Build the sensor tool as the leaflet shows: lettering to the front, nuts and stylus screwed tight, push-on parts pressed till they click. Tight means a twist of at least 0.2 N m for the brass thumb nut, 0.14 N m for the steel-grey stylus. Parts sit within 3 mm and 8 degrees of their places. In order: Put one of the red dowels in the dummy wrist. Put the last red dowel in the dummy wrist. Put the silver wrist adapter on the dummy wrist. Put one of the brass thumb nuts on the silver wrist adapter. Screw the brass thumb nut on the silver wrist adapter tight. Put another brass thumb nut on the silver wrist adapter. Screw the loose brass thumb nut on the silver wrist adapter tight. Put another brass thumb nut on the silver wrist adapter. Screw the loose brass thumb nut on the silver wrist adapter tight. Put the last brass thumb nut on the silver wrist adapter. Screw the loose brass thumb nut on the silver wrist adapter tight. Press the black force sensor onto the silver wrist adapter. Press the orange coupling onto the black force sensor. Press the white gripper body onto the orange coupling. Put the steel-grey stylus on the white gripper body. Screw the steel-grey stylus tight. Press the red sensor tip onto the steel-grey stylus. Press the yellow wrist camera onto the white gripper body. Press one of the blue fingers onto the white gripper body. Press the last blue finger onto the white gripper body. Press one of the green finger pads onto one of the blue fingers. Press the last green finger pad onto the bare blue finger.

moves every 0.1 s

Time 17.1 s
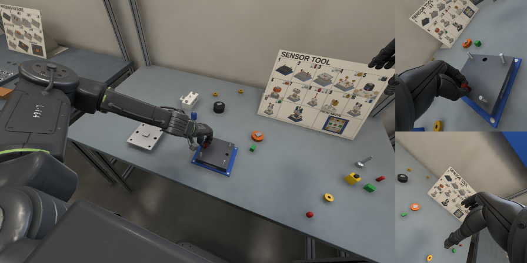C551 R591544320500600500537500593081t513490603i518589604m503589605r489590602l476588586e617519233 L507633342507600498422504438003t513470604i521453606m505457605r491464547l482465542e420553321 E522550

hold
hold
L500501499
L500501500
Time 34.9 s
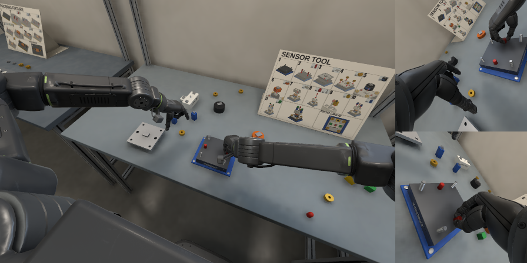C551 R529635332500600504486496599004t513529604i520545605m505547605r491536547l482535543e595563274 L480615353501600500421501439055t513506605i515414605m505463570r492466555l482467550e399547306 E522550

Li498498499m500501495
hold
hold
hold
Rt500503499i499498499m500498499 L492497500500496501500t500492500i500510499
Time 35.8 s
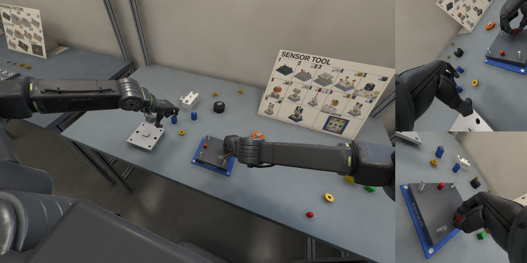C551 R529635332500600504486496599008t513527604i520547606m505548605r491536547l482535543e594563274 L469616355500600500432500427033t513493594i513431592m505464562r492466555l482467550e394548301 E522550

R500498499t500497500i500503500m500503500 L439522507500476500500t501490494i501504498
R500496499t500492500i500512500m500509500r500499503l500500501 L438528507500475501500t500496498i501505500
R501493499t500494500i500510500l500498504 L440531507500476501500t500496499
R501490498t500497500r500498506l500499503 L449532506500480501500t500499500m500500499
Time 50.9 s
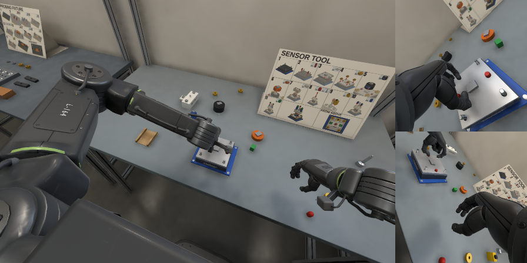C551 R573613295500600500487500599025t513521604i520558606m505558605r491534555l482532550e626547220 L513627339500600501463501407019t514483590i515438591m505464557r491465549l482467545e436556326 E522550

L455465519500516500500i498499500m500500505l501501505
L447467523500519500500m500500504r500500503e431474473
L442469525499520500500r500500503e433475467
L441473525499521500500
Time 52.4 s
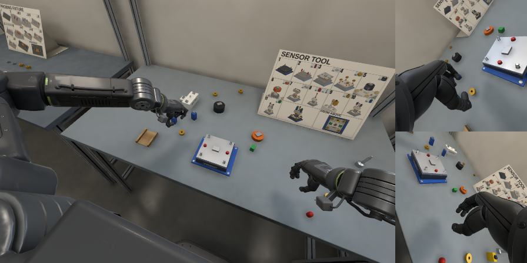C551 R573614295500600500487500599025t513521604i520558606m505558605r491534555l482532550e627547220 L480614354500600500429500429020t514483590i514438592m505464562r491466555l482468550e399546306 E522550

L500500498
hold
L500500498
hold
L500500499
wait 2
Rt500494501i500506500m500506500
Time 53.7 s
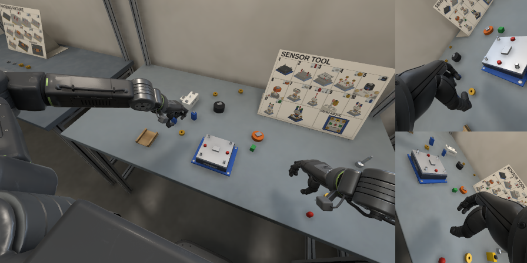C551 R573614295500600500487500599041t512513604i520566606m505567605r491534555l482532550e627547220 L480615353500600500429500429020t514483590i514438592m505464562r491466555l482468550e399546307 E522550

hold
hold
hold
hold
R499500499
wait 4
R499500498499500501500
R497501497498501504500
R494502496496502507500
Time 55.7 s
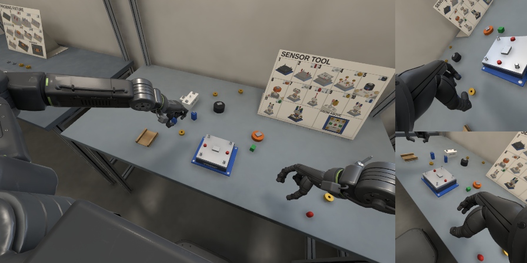C551 R561614291454587480499522598041t512512605i520566606m505567605r491534555l482532550e627548221 L480615353500600500429500429020t514483590i514438592m505464562r491466555l482468550e399546307 E522550

R481477512485523540500
R486471521486527543500e500503500 Le502500501
R493467529486531545500e500503500
R503463538487535546500e501504500
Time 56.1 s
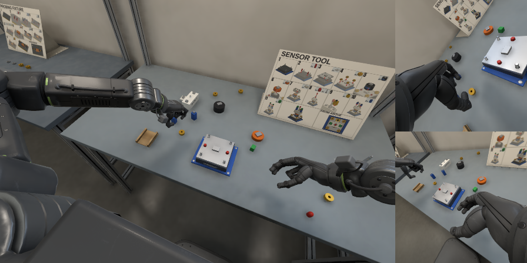C551 R554605296417554486511540591041t512512605i520566606m505567605r491534555l482532550e627549220 L480614353500600500429500429020t514483590i514438592m505464562r491466555l482468550e399546307 E522550

R515463545486539546500e501505500
R529465550486543546500e501505499
R544469553485547546500e501504499
R559477554484550545500e501504499
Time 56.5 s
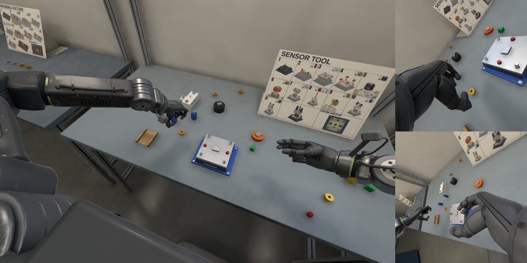C551 R559594310402514516521559578041t512512605i520566606m505567605r491534555l482532550e627551220 L480615353500600500429500429020t514483590i514438592m505464562r491466555l482468550e399546307 E522550

R572487551482553543500
R582499544480554542500
R588510534478555541500e500506498
R590521523476554540500e500505498
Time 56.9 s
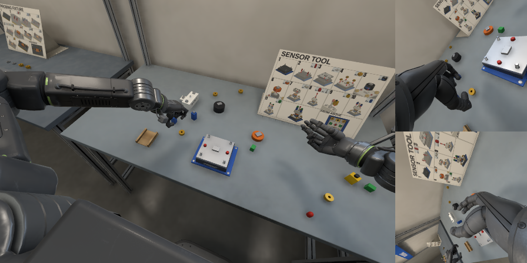C551 R581588328428481566524583550041t512512605i520566606m505567605r491534555l482532550e627552220 L480614353500600500429500429020t514483590i514438592m505464562r491466555l482468550e399546306 E522550

R588532510473553540500e500505499
R582541498471552541500e500504499
R573547486469551542500e500504499
R562551475468550545500e500503499
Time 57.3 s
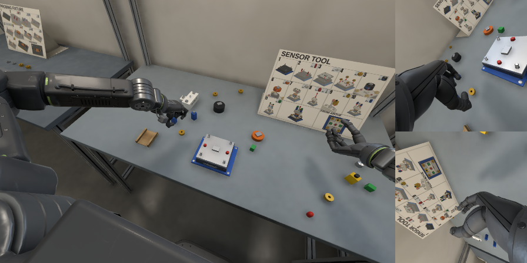C551 R614600333492489599497599511041t512512605i520566606m505567605r491534555l482532550e627554219 L480614353500600500429500429020t514483590i514438592m505464562r491466555l482468550e399546306 E522550

R550551466467550547500e500503499
R535549459467550550500e500502500
R520543455467550552500e500502501
R505535453467550553500
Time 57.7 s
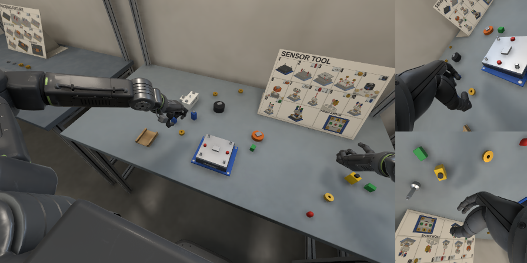C551 R629617321539532586447585492041t512512605i520566606m505567605r491534555l482532550e627554218 L480614353500600500429500429020t514483590i514438592m505464562r491466555l482468550e399546306 E522550

R492526453468548552500
R481517455468545550500
R474508460470541547500
R470499465471536543500
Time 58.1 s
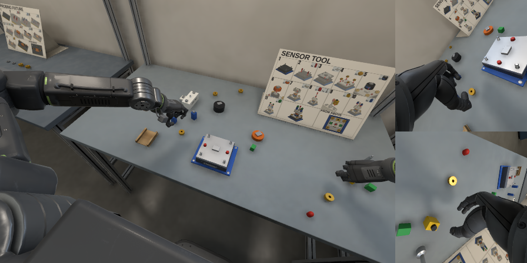C551 R626626306542579545410543507041t512512605i520566606m505567605r491534555l482532550e627554218 L480614353500600500429500429020t514483590i514438592m505464562r491466555l482468550e399546306 E522550

R470493471474530538500
R472488476477525533500
R475486481480520528500
R479486486484515523500
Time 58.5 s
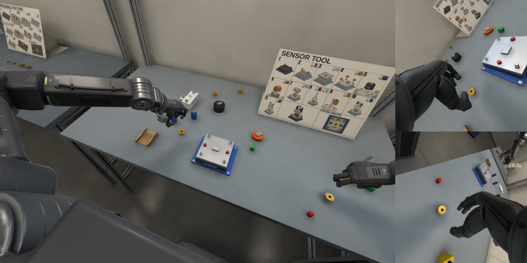C551 R617624296516598512405512528041t512512605i520566606m505567605r491534555l482532550e627555217 L480614353500600500429500429020t514483590i514438592m505464562r491466555l482468550e399546306 E522550

R484488490488511517500
R490492494492507511500
hold
R497498498498501503500
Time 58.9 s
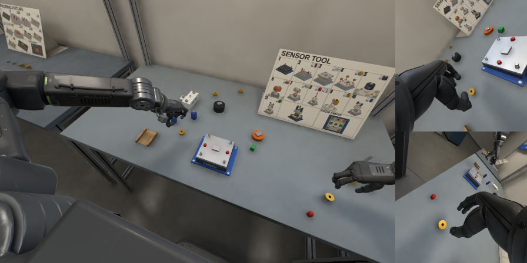C551 R612621294501600501407501537041t512512605i520566606m505567605r491534555l482532550e627555217 L480614353500600500429500429020t514483590i514438592m505464562r491466555l482468550e399546306 E522550

hold
hold
hold
R500507499
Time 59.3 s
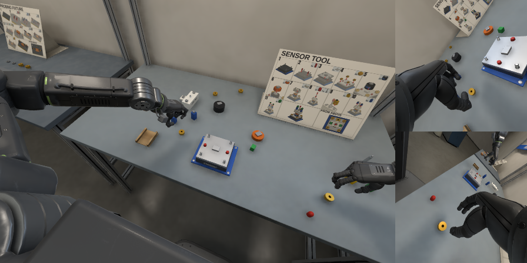C551 R612621293500600500407500537041t512512605i520566606m505567605r491534555l482532550e627555218 L480614353500600500429500429020t514483590i514438592m505464562r491466555l482468550e399546306 E522550

R500514499
R500523499
R500528499
R499528499
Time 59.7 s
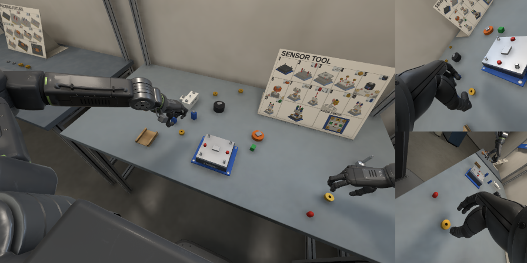C551 R612628293500600500407500537041t512512605i520566606m505567605r491534555l482532550e627557219 L480614353500600500429500429020t514483590i514438592m505464562r491466555l482468550e399546306 E522550

R499524499e498507507
R499516499e499503507
hold
hold
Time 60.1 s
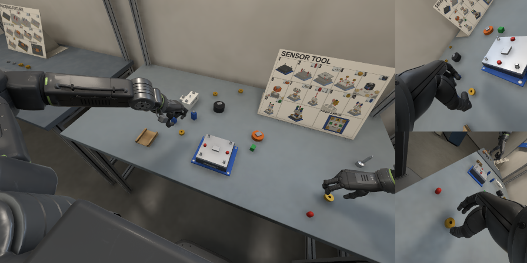C551 R612633293500600500407500537041t512512605i520566606m505567605r491534555l482532550e626559221 L480614353500600500429500429020t514483590i514438592m505464562r491466555l482468550e399546306 E522550

hold
hold
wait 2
R500511500500501500500
R500521501
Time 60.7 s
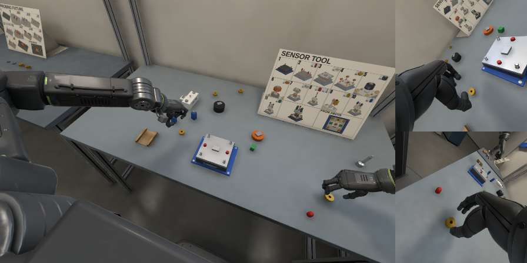C551 R612635294500600500407500537041t512512605i520566606m505567605r491534555l482532550e626559221 L480614353500600500429500429020t514483590i514438592m505464562r491466555l482468550e399546306 E522550

R500529501
R499528501
R499520499501500499500
hold
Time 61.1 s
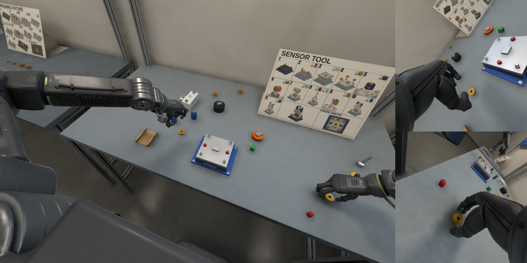C551 R612643294500600500407500538041t512512605i520566606m505567605r491534555l482532550e625563224 L480614353500600500429500429020t514483590i514438592m505464562r491466555l482468550e399546306 E522550

hold
hold
hold
Rt500503500i500496500m500497500
R500499500500501500500t500505500i500494500m500495500
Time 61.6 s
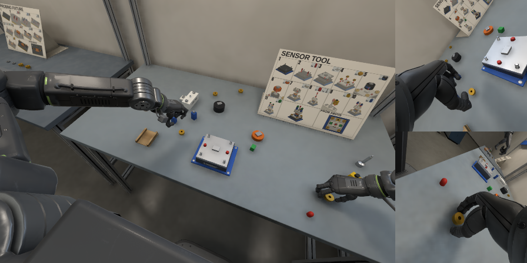C551 R612644294501600500407500538039t513513605i520564606m505565605r491534555l482532550e625563224 L480614353500600500429500429020t514483590i514438592m505464562r491466555l482468550e399546306 E522550

R499499500500500500500t500505500i500494500
Rt500505500i500493500m500495500
R499499499t500505500i500493500m500495500
Ri500493500m500495500
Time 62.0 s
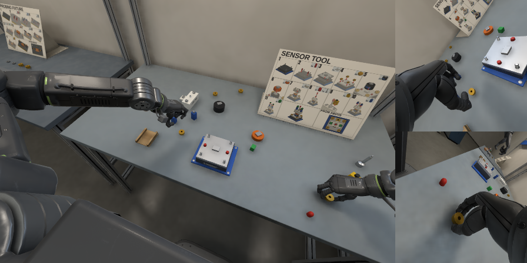C551 R612643294501600500407500538026t513519605i520556606m505559605r491534555l482532550e625563224 L480614353500600500429500429020t514483590i514438592m505464562r491466555l482468550e399546306 E522550

Rt500505500i500493500m500495500
Rt500500499i499498499m500495500
Ri499499499m500495500
Rm500495500
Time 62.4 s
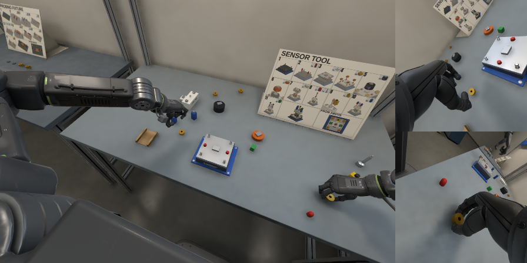C551 R612643294501600500407500538023t512519604i520554606m505554605r491534555l482532550e625563224 L480614353500600500429500429020t514483590i514438592m505464562r491466555l482468550e399546306 E522550

Rt500501500m500495500
Rt501508499i500496499m500498499
R500497499t501516497i499492498m500495497r500500497l501501498
R500486499t501512498i499495499m500498498
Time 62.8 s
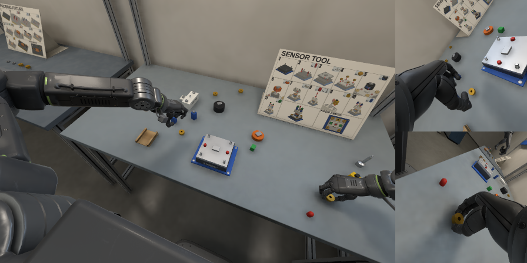C551 R612643294501600500407500538021t513520604i520553605m505553605r491534555l482533549e625563224 L480614353500600500429500429020t514483590i514438592m505464562r491466555l482468550e399546306 E522550

R500473499t501512498i499494499m500496498
R499464499t501513497i499493498m500494497r500500498l500500498
R499462499t501514496i499492497m500493497r500500498
R499472499t501516496i498490497m500491497r500500498l500500498e502488496
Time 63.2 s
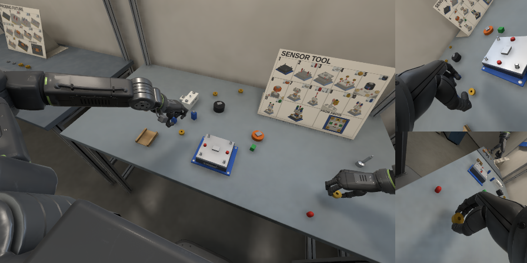C551 R612633294501600501407500538020t513521604i520553605m505553605r491534552l482533546e626560221 L480614353500600500429500429020t514483590i514438592m505464562r491466555l482468550e399546306 E522550

Rt501517495i498490497r500500498l500500498
R500493499t501518495r500500498
Ri499489497m500491496r500501498l500501498
Rt501519495r500501498
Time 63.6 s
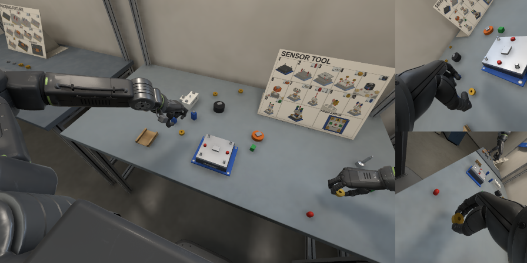C551 R612631294501600500407500538019t512521604i520553606m506552605r491534549l482534544e626558220 L480614353500600500429500429020t514483590i514438592m505464562r491466555l482468550e399546306 E522550

Rr500501498
Rt502520494l500501499 B500500501
Rt503521494m499490496r500501499 B503504508
Rr500501499 B508512521
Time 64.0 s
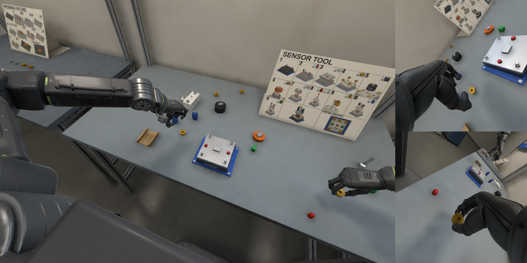C551 R612631294500600501407500538019t512520604i521552606m506552605r492535548l481535543e626558220 L480614354500600500429500429020t514483590i514438592m505464562r491466555l482468550e399546308 E522550

Ri497489496 B513522536
Rt503522493 B518531550
B522537561
B525542569
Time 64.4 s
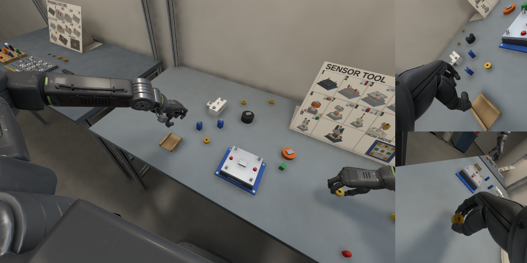C551 R611631294500600500407500538019t513521605i520552606m505552605r492536547l481535543e626558221 L480614354500600500429500429020t514483590i514438592m505464562r491466555l482468550e398546307 E522550

B526545574
B526547576
B525545574
B523542569
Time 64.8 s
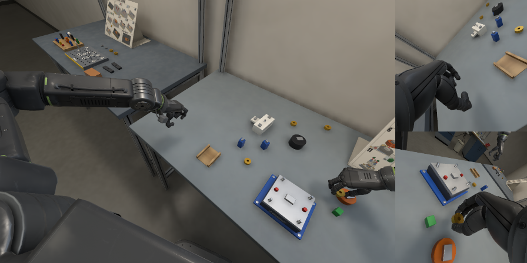C551 R612631293500600500407500538019t513521605i520552606m505552605r492536547l481535543e628558214 L480614353500600500429500429020t514483590i514438592m505464562r492466555l482468550e403546306 E522550

B521536560
B517529548
L502498497 B512520535
B507511520
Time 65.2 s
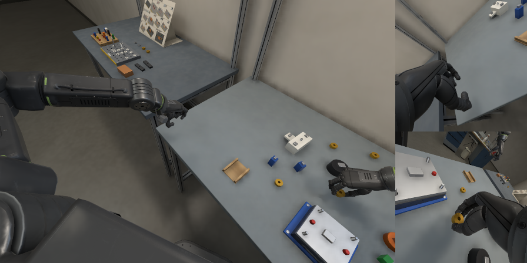C551 R612630293501600500407501538019t513521605i520552606m505552605r492536547l481535543e627558218 L480615353500600500429500429020t514483590i514438592m505464562r491466555l482468550e400546305 E522550

R502500497
hold
hold
hold
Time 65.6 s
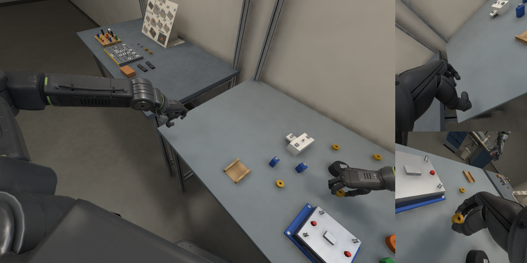C551 R612631294500600500407500538019t513521605i520552606m505552605r492536547l481535543e626558220 L480614353500600500429500429020t514483590i514438592m505464562r491466555l482468550e399546307 E522550

hold
hold
hold
hold
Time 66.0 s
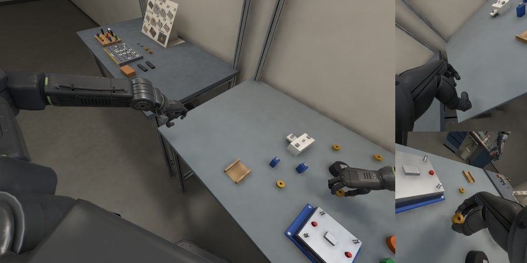C551 R612631294501600500407500538019t513521605i520552606m505552605r492536547l481535543e627558220 L480614353500600500429500429020t514483590i514438592m505464562r491466555l482468550e399546306 E522550

E498500
E482503
E453507
E418513
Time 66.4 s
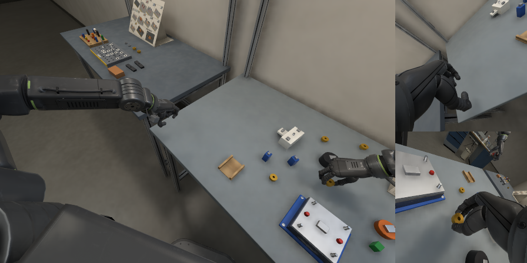C552 R605630305500600500404500528019t513521605i520552606m505552605r492536547l481535543e627558233 L468614351500600500437500423020t514483590i514438592m505464562r492466555l482468550e392545296 E516551

E389517
E374520
E377519
E397516
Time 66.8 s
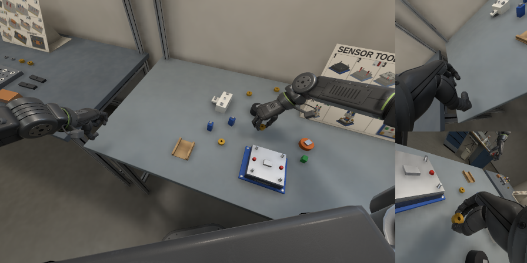C556 R555629347500600501402500479019t513521605i520552606m505552605r492536547l481535543e609556294 L413612322500600500481500402020t514483590i514438592m505464562r491466555l482468550e372544237 E487556

E432510
hold
hold
hold
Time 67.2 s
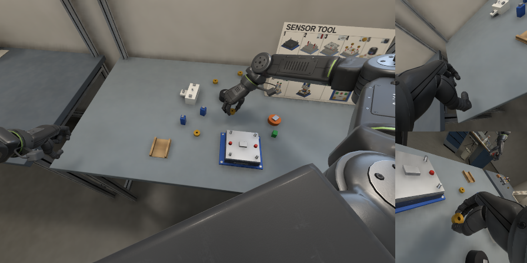C558 R534628355500600501407500462019t513521605i520552606m505552605r492536547l481535543e596555313 L398612306500600500499500400020t514483590i514438592m505464562r492466555l482468550e373543216 E477557

hold
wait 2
R499492489500496500500
R498485478500491500500
R496480460500483500500
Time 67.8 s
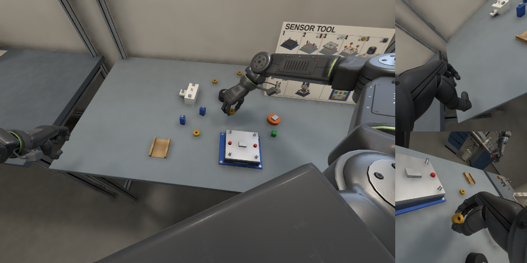C558 R533627353500600501409500459019t513521605i520552606m505552605r492536547l481535543e597555312 L398612305500600500499500400020t514483590i514438592m505464562r491466555l482468550e373543215 E477557

R494480446500477500500
R492483436499472500500
R492486431499470500500t501522493i498488495
R492490428499468500500
